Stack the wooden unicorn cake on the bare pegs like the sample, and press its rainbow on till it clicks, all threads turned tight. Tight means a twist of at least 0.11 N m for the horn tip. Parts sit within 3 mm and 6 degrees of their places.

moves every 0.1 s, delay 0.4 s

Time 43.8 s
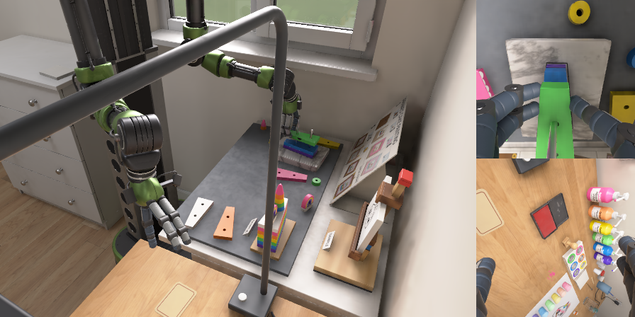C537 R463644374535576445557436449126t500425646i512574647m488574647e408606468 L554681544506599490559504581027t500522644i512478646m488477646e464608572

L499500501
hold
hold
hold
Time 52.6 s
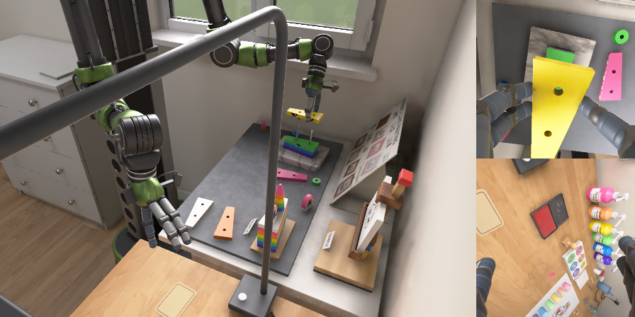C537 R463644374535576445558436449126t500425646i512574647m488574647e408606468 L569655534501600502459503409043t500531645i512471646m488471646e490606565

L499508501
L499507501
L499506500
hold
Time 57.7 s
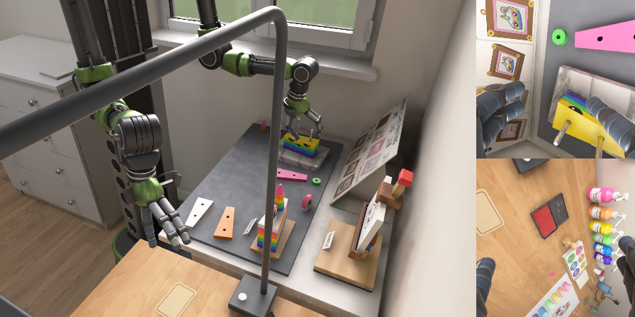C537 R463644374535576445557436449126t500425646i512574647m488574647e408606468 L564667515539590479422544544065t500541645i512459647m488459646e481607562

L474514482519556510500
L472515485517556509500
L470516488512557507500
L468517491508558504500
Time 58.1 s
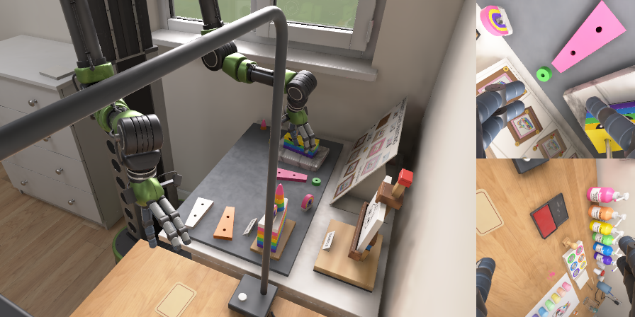C537 R463644374535576445558436449126t500425646i512574647m488574647e408606468 L557671504522596481471525593065t500541645i512459647m488459646e485606555

L467517493504559502500
L467516494502559501500
L469515494500555500500
L473514495500550500500
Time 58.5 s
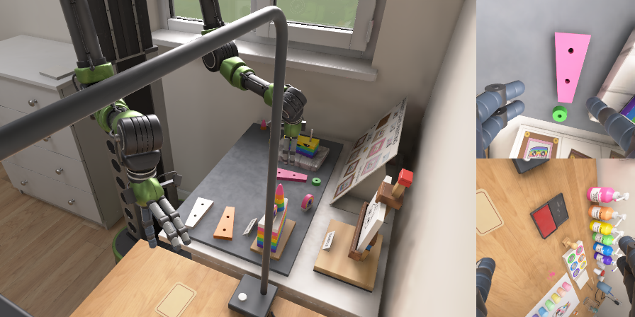C537 R463644374535576445557436449126t500425646i512574647m488574647e408606468 L547677498502600494539504592065t500541645i512459647m488459646e485605550

L477512495499541500500
L482509496499533500500
L488506498499520500500
hold
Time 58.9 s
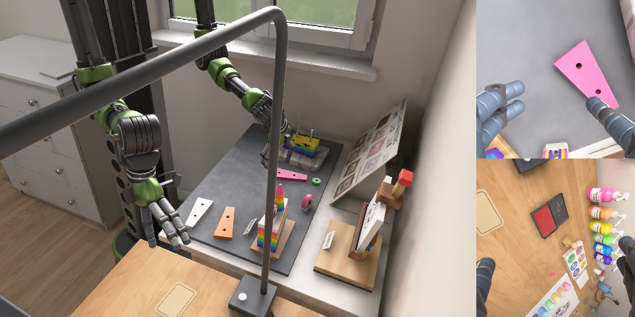C537 R462644374535576445557436449126t500425646i512574647m488574647e408606468 L535683495498600499590503542065t500541645i512459647m488459646e476607559

hold
L500499501
hold
hold
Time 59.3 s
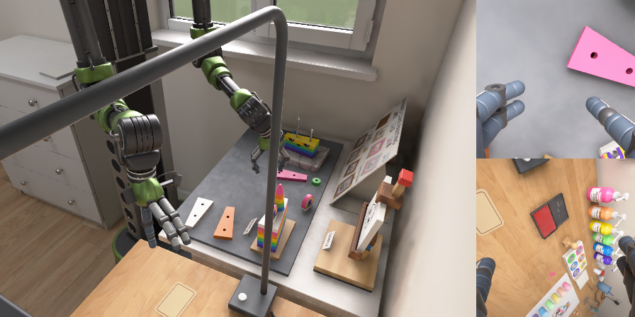C537 R463644374535576445557436449126t500425646i512574647m488574647e408606468 L528687493497600500600503500065t500541645i512459647m488459646e472608566

hold
hold
L500500502
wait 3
B500500499
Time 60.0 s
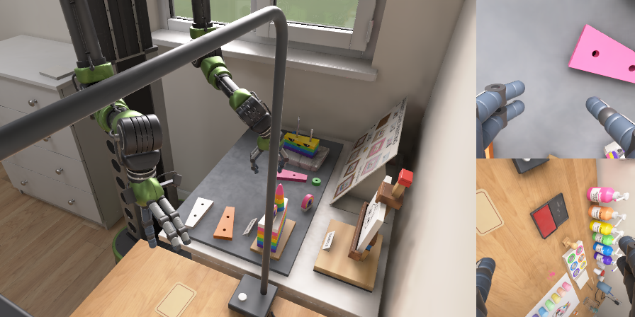C537 R463644374535576445557436449126t500425646i512574647m488574647e408606468 L528687493497600500600503498065t500541645i512459647m488459646e471608566

B500496490
B499489473
B497482456
B496477445
B496475441
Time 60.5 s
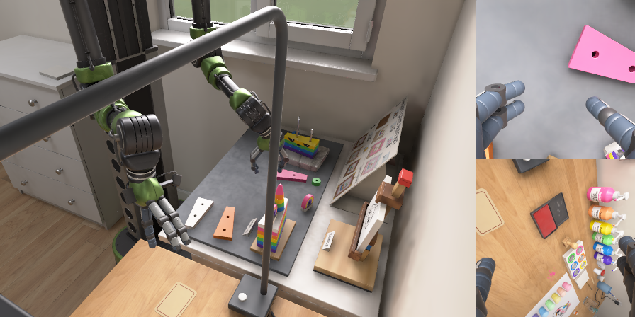C537 R462644374535576445557436448126t500425646i512574647m488574647e408606468 L528687493497600500600503498065t500541645i512459647m488459646e471608567

B496477445
B497482455
B498488470
hold
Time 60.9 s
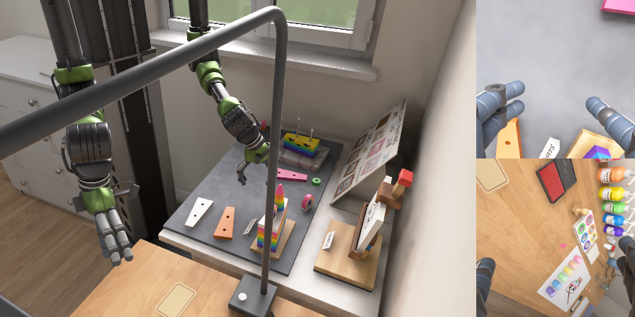C537 R432644364527576441550436441126t500425646i512574647m488574647e394606466 L514687473497600500599503484065t500541645i512459647m488459646e469608556

hold
L502500501
hold
hold
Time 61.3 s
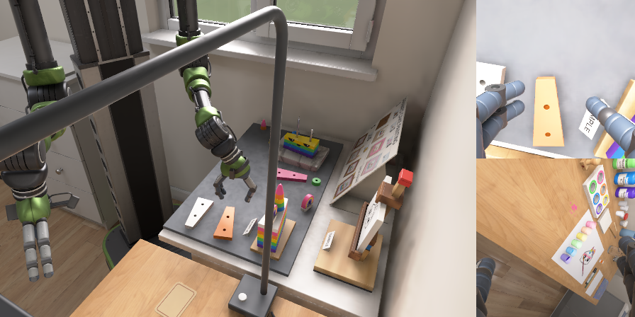C537 R404644359520576438542436435126t500425646i512574647m488574647e378606464 L499687457498600501596502472065t500541645i512459647m488459646e464608543

hold
hold
hold
hold
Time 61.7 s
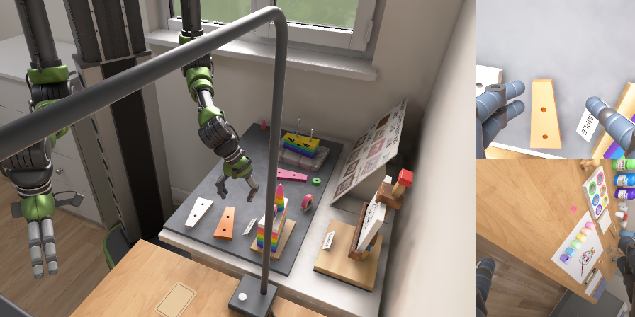C537 R407644360519576438542436436126t500425646i512574647m488574647e378606465 L501687458497600501596503472065t500541645i512459647m488459646e464608543

L499501499
L492505487
L485511475
L483517471
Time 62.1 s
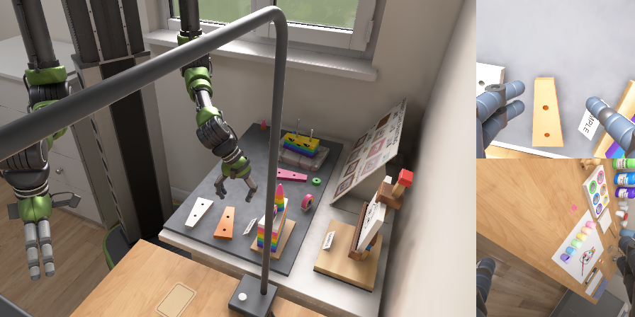C537 R405644360520576438542436435126t500425646i512574647m488574647e378606464 L500687458498600501596503472065t500541645i512459647m488459646e464608543

L485520476
L491514487
L496506495
L499501500
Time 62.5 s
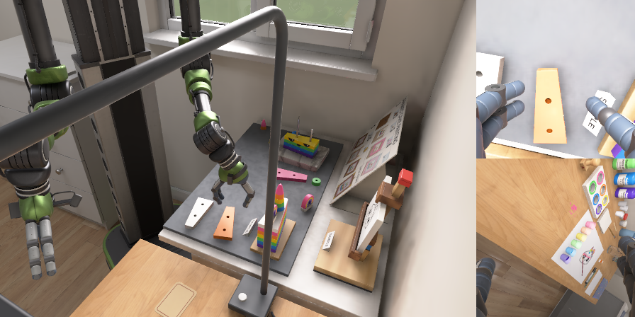C537 R406644360520576438542436436126t500425646i512574647m488574647e378606464 L497690452498600501596503472065t500541645i512459647m488459646e465608539

hold
hold
L500508501t500496500i500504500m500504500
L499515501500501500500t500495500i500505500m500505500
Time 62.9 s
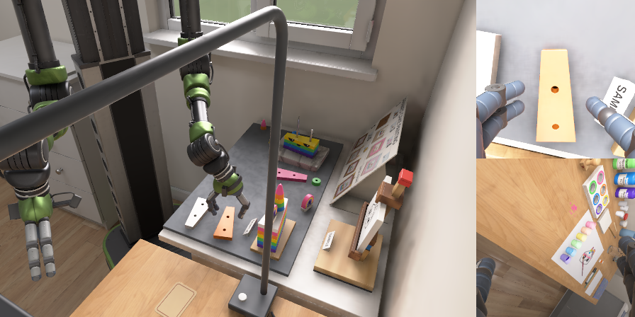C537 R406644360520576438542436435126t500425646i512574647m488574647e378606464 L494695447498600501596503472065t500541645i512459647m488459646e465607531

L499518501t500495500i500505500m500505500
L499514501t500495500i500505500m500505500
L500508502t500495500i500505500m500505500
Lt500495500i500505500m500505500
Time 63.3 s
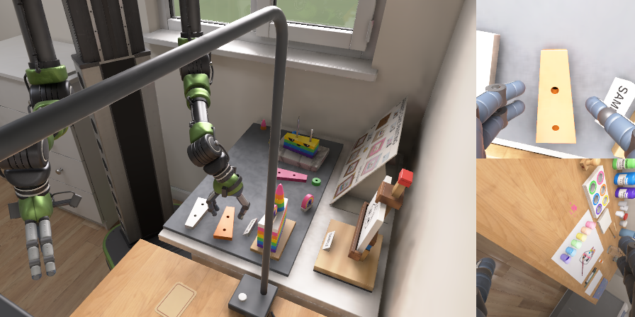C537 R406644360520576438542436436126t500425646i512574647m488574647e378606465 L494696447497600501596503472062t500540645i512461647m488461646e466607531

Lt500495500
Lt500484497i500511498m500511498
Lt500472491i500520495m500520495
Lt500474491i500520495m500519495
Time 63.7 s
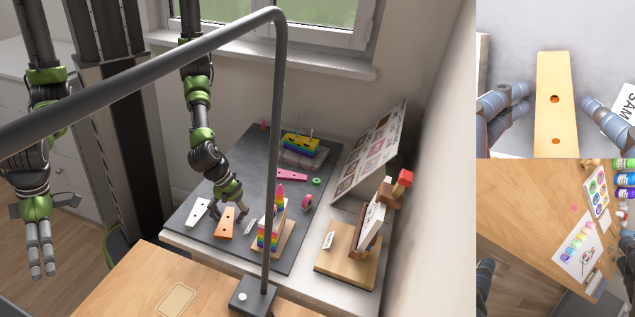C537 R406644360520576438542436436126t500425646i512574647m488574647e378606464 L494701447498600501596502472051t500535645i512467647m488466646e466607529

Lt500472488i500523493m500523493
Lt500471487i500526491m500526491
L500498501t500469486i500527490m500527490
L501495502m500527491
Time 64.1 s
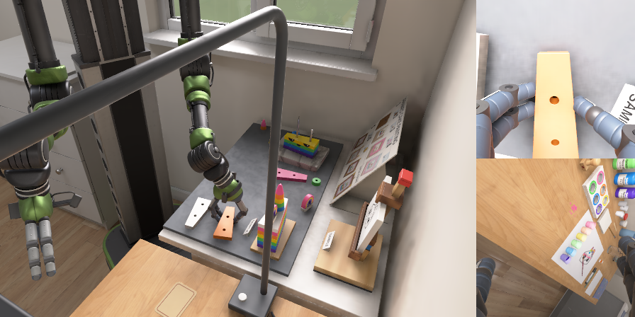C537 R406644360520576438542436436126t500425646i512574647m488574647e378606465 L494701447498600501596502472035t500525644i512473646m488473646e466607529

L508484506
L517473514
L533466526500498500500
L547466536500496500500
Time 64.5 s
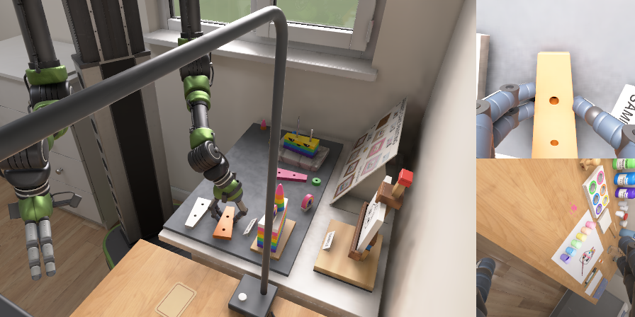C537 R406644360520576438542436436126t500425646i512574647m488574647e378606464 L493701447497600501596503472033t500524643i512474646m488474645e466607529

L556467542500494499500
L558467545500491499500
L557467547500489499500
L556468549500486500500
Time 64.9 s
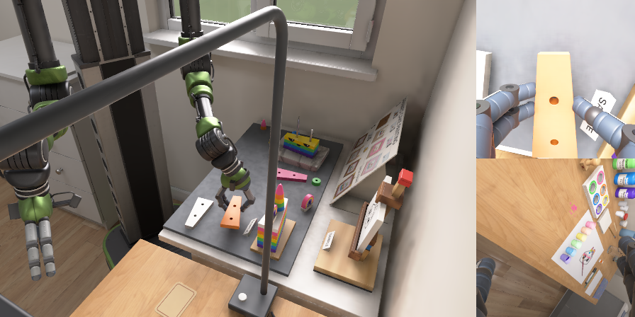C537 R406644360520576438542436436126t500425646i512574647m488574647e378606465 L501691453497600501596503473033t500524643i512474646m488474646e465608535

L553469553500483500500
L550470556501481499500
L546471560501478499500
L542472564501476499500
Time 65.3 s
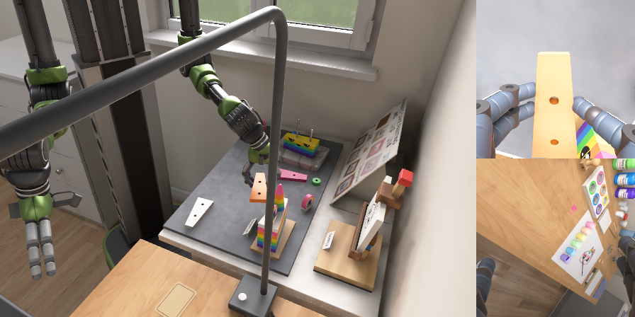C537 R406644360520576438542436436126t500425646i512574647m488574647e378606464 L522679469497600500599503484033t500524643i512474646m488474646e464608545

L538474567501472500500
L534475570501470500500
L530476572501467499500
L527478572501465499500
